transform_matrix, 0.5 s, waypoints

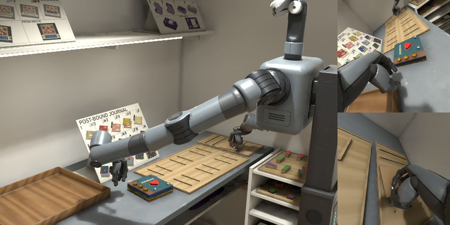R 443 -500 13, 4 -1 -100, 79 -62 4, 2, tips 17 32 107, 25 56 109, 6 44 67, -13 41 59. L 606 310 88, -1 0 -100, -18 98 0, 29, tips 17 -24 124, 26 -70 125, 6 -70 124, -13 -40 67. Base. Camera -352 1505 806, 50 -82 -27, -85 -53 3
right matrix: 0.618 0.785 0.038 0.443 0.786 -0.618 -0.010 -0.500 0.015 0.036 -0.999 0.013; gripper: 0.002; thumb: 0.017 0.032 0.107; index: 0.025 0.056 0.109; middle: 0.006 0.044 0.067; ring: -0.013 0.041 0.059
left matrix: -0.983 -0.182 -0.006 0.606 -0.182 0.983 0.001 0.310 0.005 0.002 -1.000 0.088; gripper: 0.029; thumb: 0.017 -0.024 0.124; index: 0.026 -0.070 0.125; middle: 0.006 -0.070 0.124; ring: -0.013 -0.040 0.067
base: 0.000 0.000 0.000

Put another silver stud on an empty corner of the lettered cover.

right matrix: 0.619 0.785 0.036 0.444 0.786 -0.619 -0.011 -0.501 0.014 0.035 -0.999 0.024; gripper: 0.000; thumb: 0.018 0.037 0.105; index: 0.025 0.052 0.107; middle: 0.006 0.044 0.066; ring: -0.013 0.042 0.058
left matrix: -0.983 -0.182 -0.006 0.605 -0.182 0.983 0.002 0.308 0.006 0.003 -1.000 0.087; gripper: 0.030; middle: 0.006 -0.070 0.125; ring: -0.013 -0.040 0.066
